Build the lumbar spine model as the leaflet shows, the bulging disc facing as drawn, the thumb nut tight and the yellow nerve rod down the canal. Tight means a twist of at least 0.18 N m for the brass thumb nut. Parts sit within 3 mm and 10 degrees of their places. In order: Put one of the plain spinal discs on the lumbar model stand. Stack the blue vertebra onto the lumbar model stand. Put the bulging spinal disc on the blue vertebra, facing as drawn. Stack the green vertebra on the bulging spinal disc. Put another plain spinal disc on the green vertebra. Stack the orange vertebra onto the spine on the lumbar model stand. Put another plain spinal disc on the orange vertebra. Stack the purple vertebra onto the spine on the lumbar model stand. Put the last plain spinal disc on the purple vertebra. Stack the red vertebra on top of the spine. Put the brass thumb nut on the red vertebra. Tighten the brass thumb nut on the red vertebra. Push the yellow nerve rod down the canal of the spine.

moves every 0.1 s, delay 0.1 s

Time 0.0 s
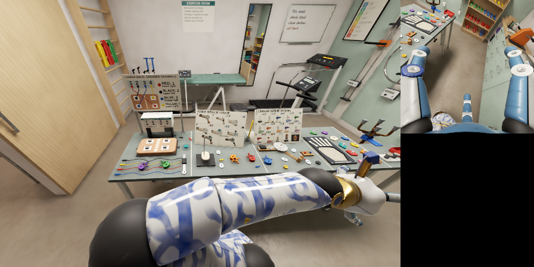C537 R613584296590541513509512401142t500418647i571541647m429541647e477554266

hold
R500496500t500506500i495497500m505497500
R500491500t500512500i490494500m510494500
R500490500t500511500i490494500m510494500
Rt500509499i491495499m509495499
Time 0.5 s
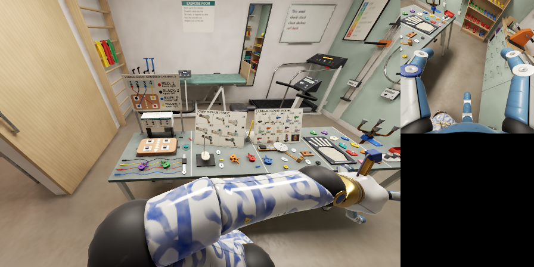C537 R612582296590541513509512401126t500429647i561535647m439535647e477554265

Rt500506500i491495500m509495500
Rt500505500i490495500m510495500
Rt500506500i490494500m510494500
R500497500t500507500i490494500m510494500
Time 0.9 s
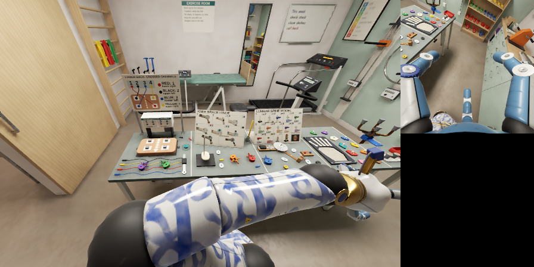C537 R612581296590541513509512401104t500437647i550529647m450529647e477554265

R500490500t500508500i490494500m510494500e500491500
R500482500t500508500i490494500m510494500e500482500
R500476500t500508500i496498500m504498500e500477500
R500474500t500508500i496498500m504498500e500478499
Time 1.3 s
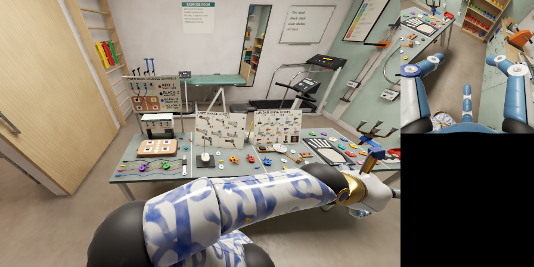C537 R612580296590541513509512401080t500447647i539523647m461523647e477554265

R500476500t500508500e500478499
R501480500t500504500e500478500
R501487500t500505500e500481502
R500495500t500504499i494496499m506496499
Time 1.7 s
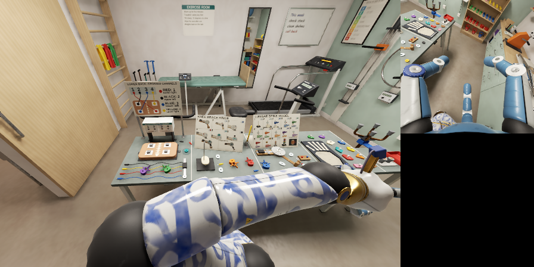C537 R613580296590541513509512401073t500454647i538522647m462522647e477555265

Rt500501500i500499500m500499500
Rt500501500i501500500m499500500
hold
Ri501501500m499501500
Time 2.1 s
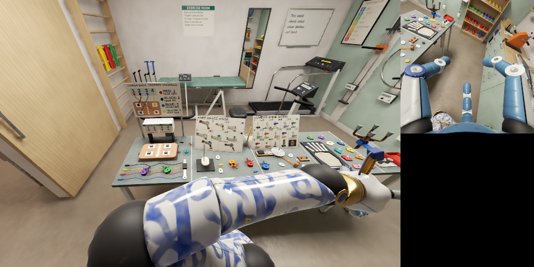C537 R612581296590541513509512401069t500457647i537521647m463521647e477554265

B501498500
B506493500
B513484500
B521474500
B527466500
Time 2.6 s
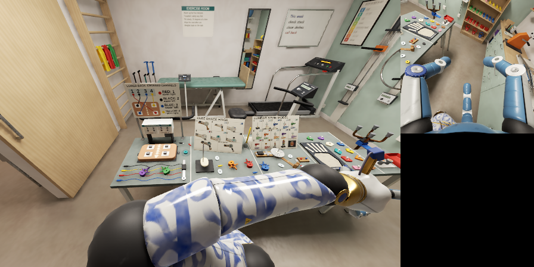C537 R613581296590541513509512401070t500457647i537521647m463521647e478554266

B532460499
B537454499
B541449500
B543446500
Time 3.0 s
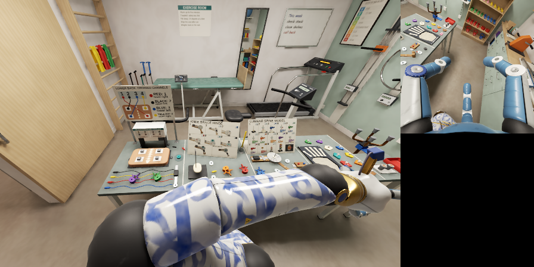C537 R613581296590541513509512401070t500457647i537521647m463521647e480554268

B543446499
B541448499
B539451500
B536455500
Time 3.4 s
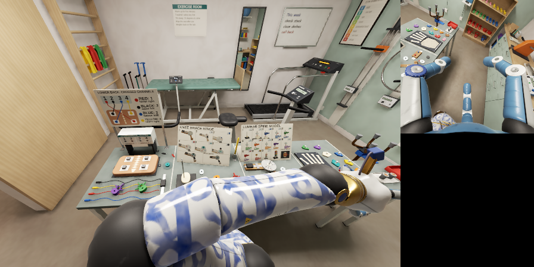C537 R612581296590541513509512401070t500457647i537521647m463521647e479554267

B531462499
B525469499
B518478500
B510487500
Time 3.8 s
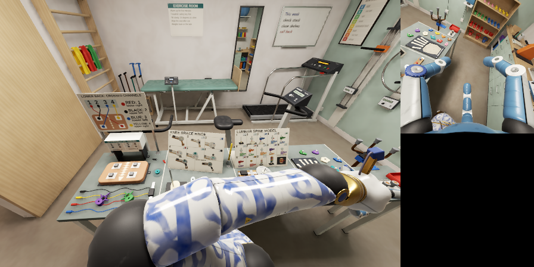C538 R612581296590541513509512401070t500457647i537521647m463521647e477554265

hold
hold
hold
hold
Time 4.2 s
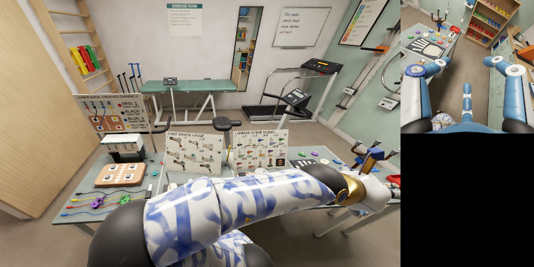C537 R613581296590541513509512401070t500457647i537521647m463521647e477554265

hold
hold
hold
R502501502500499501500
R504502505500498502500
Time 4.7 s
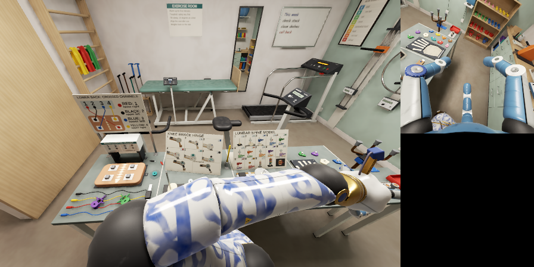C537 R613581296590542514510512401070t500457647i537521647m463521647e478554265

R507504510500497504500
R509506514499495506500
R512509519499493508500
R514512523499491510500
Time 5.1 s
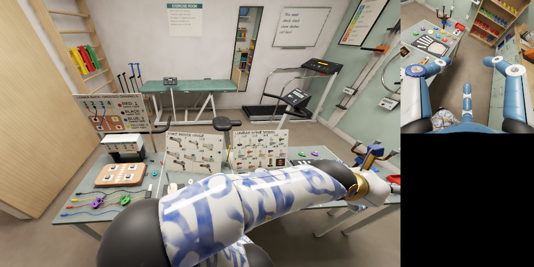C537 R616584302585549519515512402070t500457647i537521647m463521647e486548263

R516516528499490511500
R518521532498489512500
R518526537497488513500
R517532541496487514500
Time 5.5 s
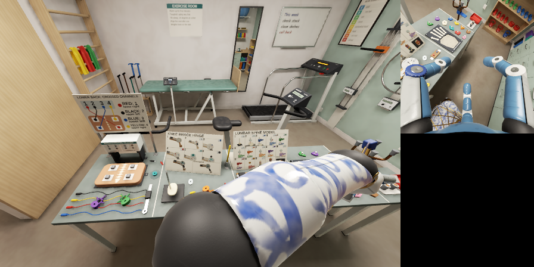C537 R622592313574562528526512404070t500457647i537521647m463521647e500540261

R515539545494487514500
R513545547493486514500
R509552550493485515500
R504558551492485515500
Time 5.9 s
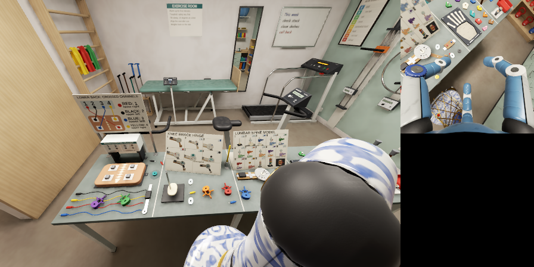C537 R628612334550580533543511410070t500457647i537521647m463521647e534534269

R499564550490485514500e563512540
R493568548489485513500e554519548
R486571545489485512500e546524552
R482572540489485511500e540529551
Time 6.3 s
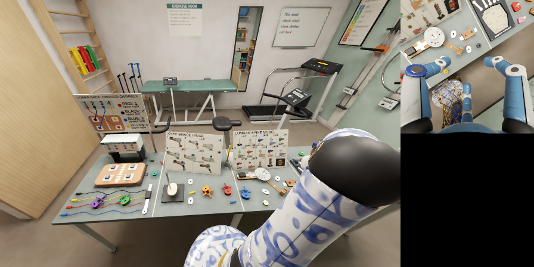C537 R625641354526593527559507420070t500457647i537521647m463521647e558542287

R479571534489485510500e532533551
R476569529489486508500
R475565523489487507500
R475560517490488506500e511536541
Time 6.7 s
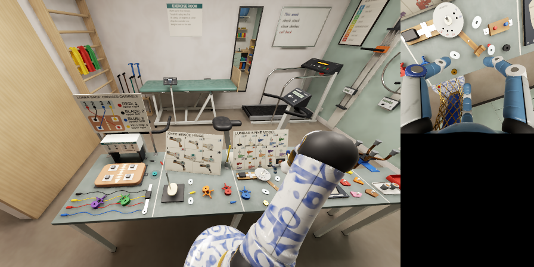C537 R617667365511598516572503431070t500457647i537521647m463521647e568552304

R476553512491490505500e505533537
R478545508492491504500e502529530
R481537505494493503500e500524523
R486528503496494502500e499519517
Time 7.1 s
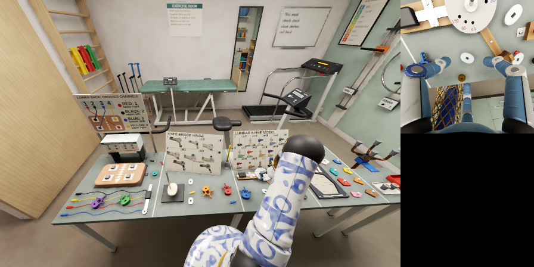C537 R606690370501600503582500443070t500457647i537521647m463521647e571569321

R490518502497496501500
R495509500
R498503500
hold
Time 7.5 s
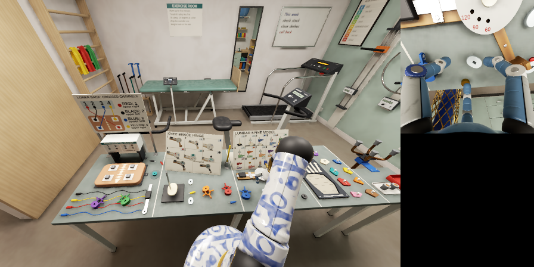C537 R603695370500600500584500446070t500457647i537521647m463521647e570573325

hold
R502510499t500504500i496498500m504498500
R504519499500501501500t500505500
R505522499t500505500i496498500m504498500
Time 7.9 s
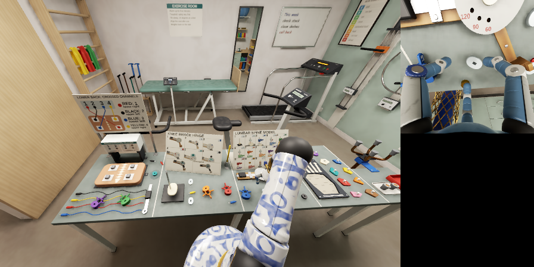C537 R604699370500600500584500445064t500460647i535520647m465520647e572575326

R503519499t500504499i495497499m505497499
R501515500t500511497i486492496m514492496
R500513500t500503499i496498499m504498499
R500512500t500498501i503502501m497502501
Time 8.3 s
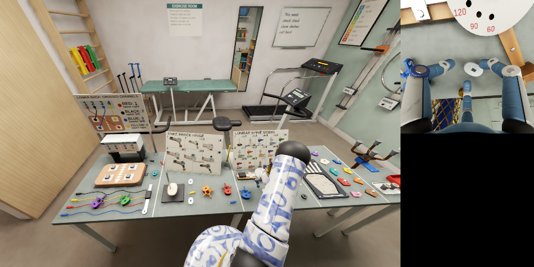C537 R605706370499600500583500445044t500468645i525515644m475515644e574580328

R500511499i507504502m493504502
R500507500t500497501
hold
R500502500500501500500m498501501
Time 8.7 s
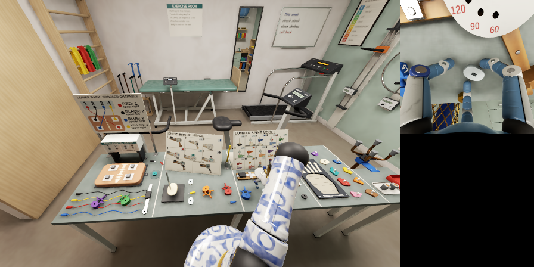C537 R605709370500600500584500445055t500464646i530518646m470518646e575582329

Ri502501501
hold
Rt500502500i499499501m501499501
Rt500508501i494496501m506496501
Rt500511500i490494500m509494500
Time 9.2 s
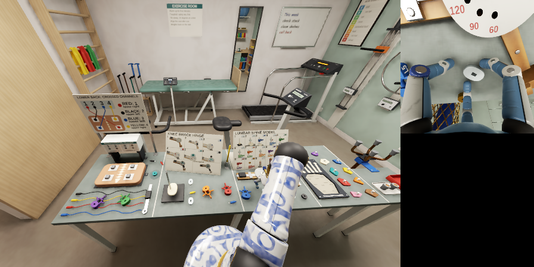C537 R605709370500600500583500444053t500466647i530517647m470517647e574582329

Rt500512500i489494500m511494500
Rt500513500i488494500m511494500
Rt500512500
Rt500500499i496498498m504499498
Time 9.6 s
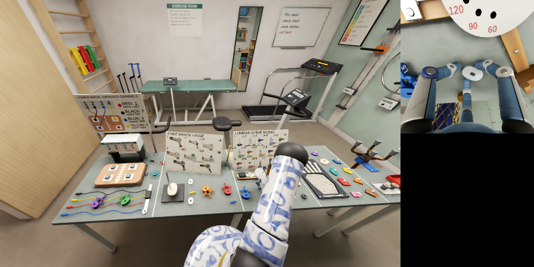C537 R605709370500600500583500444032t500480647i522512648m477512648e574582329

Rt500499497i492496495m508497495
Rt500502496i488494493m511495494
Ri489495495
Rt500502499
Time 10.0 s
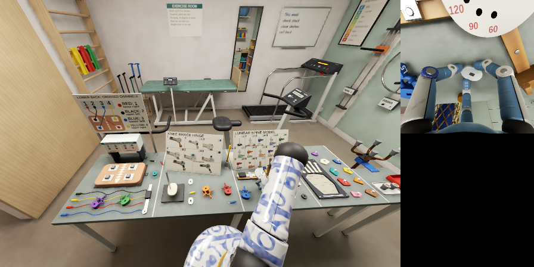C537 R605709370500600500583500444029t500482644i521510646m477511645e574582329

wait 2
R499489500
R498478500500499500500
R494469499502497500500
R486468499503494499500
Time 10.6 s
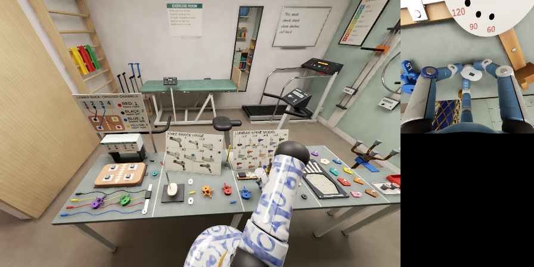C537 R605705370500600500583500445029t500482644i521510646m477510645e573579327

R471468498506487498500i489498496
R457469498508481497500
R451469496509478495500
R449469496509477494500
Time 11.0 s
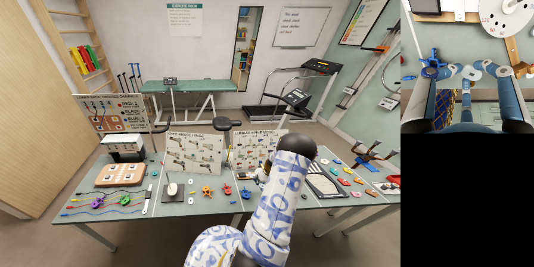C537 R591690370503599511593501463029t500482644i521510646m477510645e563561318

R447469496509476493500
R447469496509477493500m511498496
R447471497507477494500
R447472497505477494500
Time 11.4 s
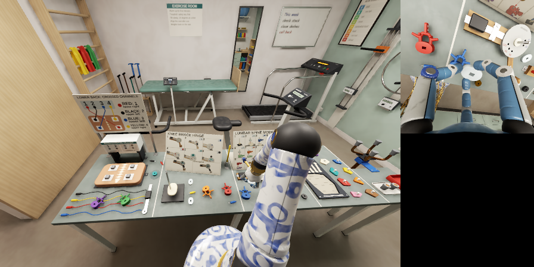C537 R569677369507596526600494496029t500482644i521510646m477510645e549547307

R447474497503477495500
R445475497502477496500
R445477498501477497500
R445478498500477497500e489491480
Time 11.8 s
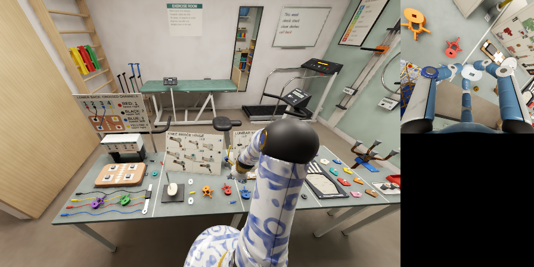C537 R547666368505594533595486529029t500482644i521510646m477510645e538541297

R445478498499476498500e492493482
R446478498499476498500e492494484
R444479498499477498500
R444479499500477497500
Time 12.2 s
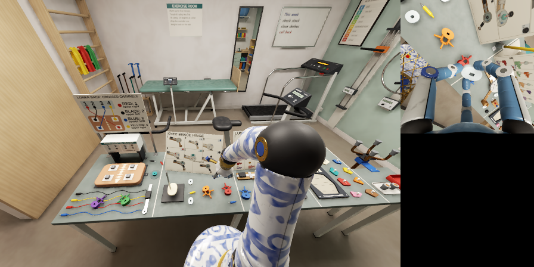C537 R523656367497594533579482559029t500482644i521510646m477511645e533538290

R444480499499476497500
R443481499497476496500
R442483499495477495500
R441485500493477494500
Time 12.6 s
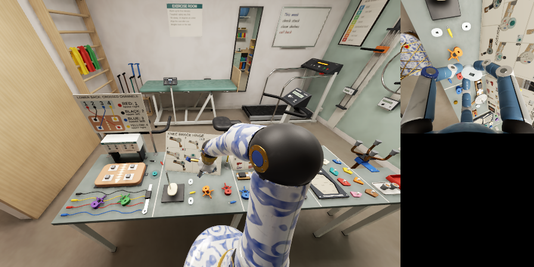C537 R500648366493596529553480582029t500482644i521510646m477511645e529538290

R440486500491477493500
R440487500490477493500
R442488499490477494500
R445489499490478495500i488498496e482521537
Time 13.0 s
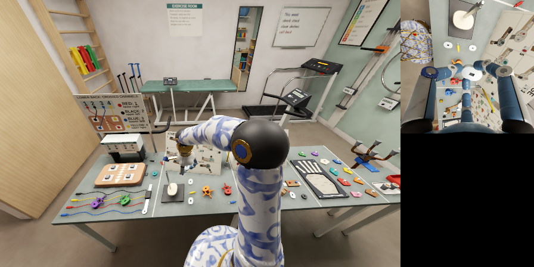C537 R475642366496599514521487597029t500482644i521510646m477511645e522543302

R456491499492482496500m512498496
R468494500494487498500
R483496499497493499500
hold
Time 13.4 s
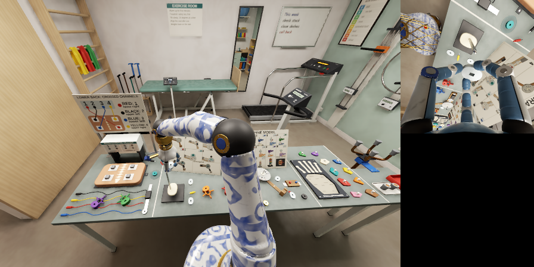C537 R458639365499600502498498600029t500482644i521510646m477511645e516550312

R500500500i488499496
hold
hold
hold
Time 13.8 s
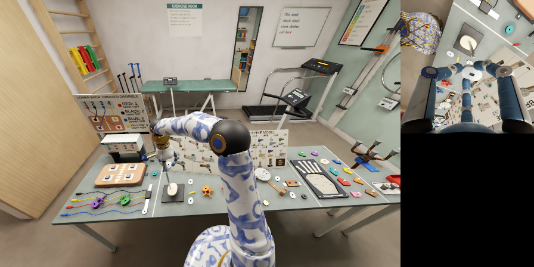C537 R458639365499600502497498600029t500482644i521510646m477511645e516550312

R500499501
hold
hold
hold
R493507498i488498496
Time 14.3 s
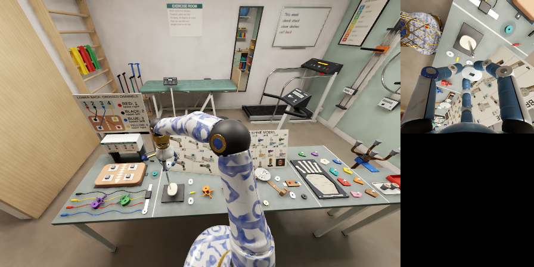C537 R458639365499600502497498600029t500482644i521510646m477511645e516550312

R487513497500500499500
R487515497
R492511498
R498508498
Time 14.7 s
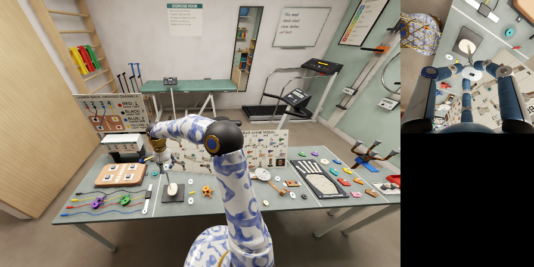C537 R453644364501600502497498600029t500482644i521510646m477511645e513553315

R500507499t500501500
R500506500
R500506500
R500505500
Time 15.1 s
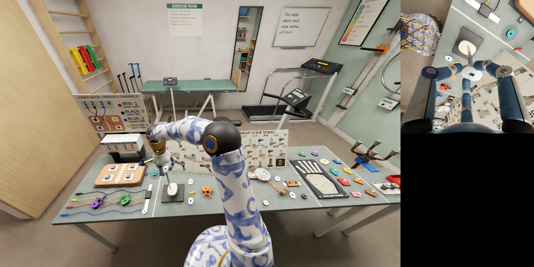C537 R453647364500600502497498600029t500482644i521510646m477511645e512553315

R500505500
hold
hold
Rm512498496
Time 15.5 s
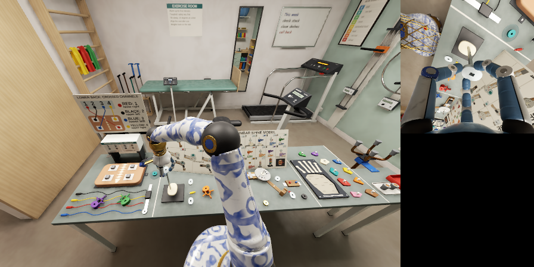C537 R453648364500600502497498600029t500482644i521510646m477511645e512554316

hold
R500500500i489499497m511499497
R500504500t500499500i491499497m510499497
R500509500i491500497m509500497
R500511500t500498501i492500498m508500498
R500511500501500500500t500499500i494498498m506498498
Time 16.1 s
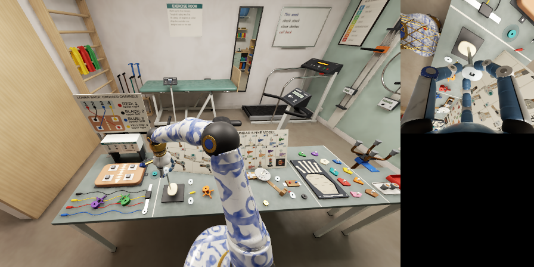C537 R453651364500600502497498600030t500481645i522511646m477511646e511555317

R500512499503500500500
R501513499506500500500i494499498m505499499
R501515498510501501500
R500516497513500501500
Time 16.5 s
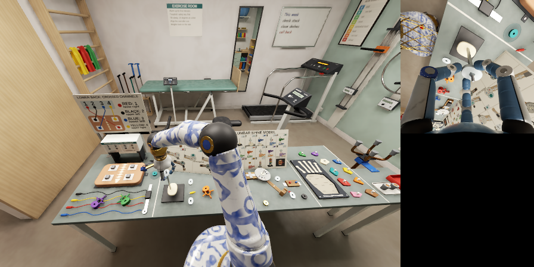C537 R453656364501600508497492600031t500480645i522510646m477511646e510554315

R500517497514500501500
R500518497513500500500
R501519497512500500500i495499498
R500522498510500501500
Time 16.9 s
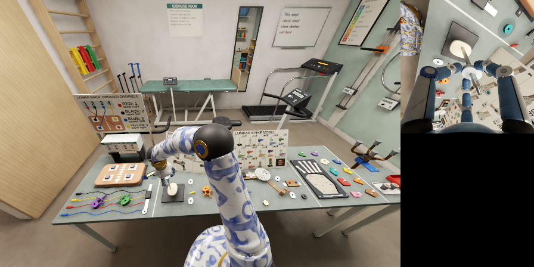C537 R453664364500596527498473596031t500480645i522511646m477511646e504552310

R500527498e485508501
R500533498e485514509
R500536499
R500536499
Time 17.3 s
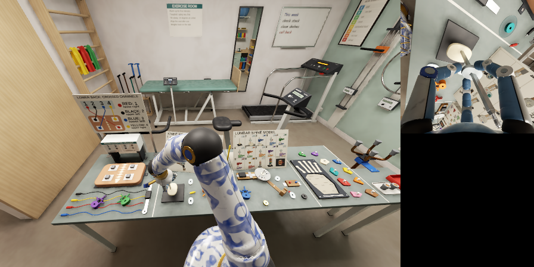C537 R453676364500594533498467594031t500480645i522511646m477512646e497557312

R501535499
R501533499
R500526500
R500517500
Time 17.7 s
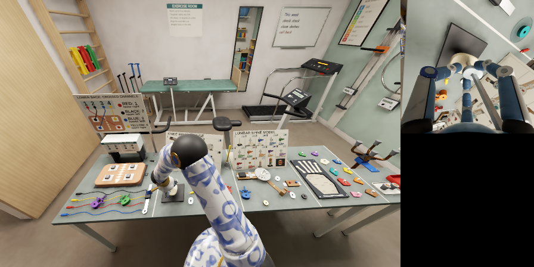C537 R453690364500594534498466594031t500480645i522511646m477512646e489564314

R500511500
R500508500
R500506501t500497502
hold
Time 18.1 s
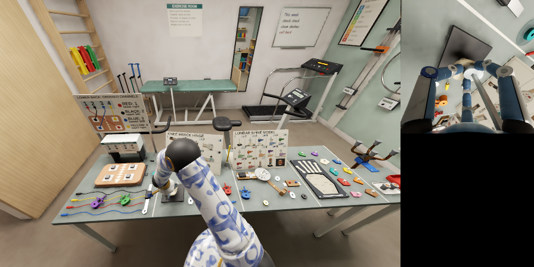C537 R452694364499594534498466594028t500484642i522511646m477512646e487566314

hold
hold
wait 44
R500501500
R500499500t500495503i494498498m506497498
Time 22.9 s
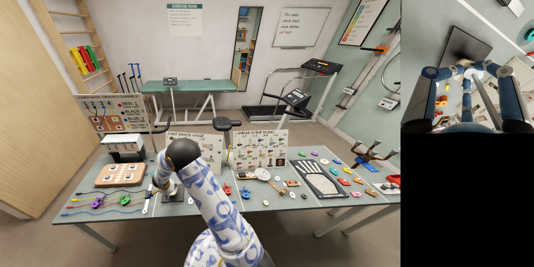C537 R452694364499594534498466594028t500485642i522511646m477512646e488566314

R500499500t500492503i497500499m503499498
Rt500486503i503503500m498503499
Rt500483504i507506501m494505501
Rt500483504i507506501m494505501
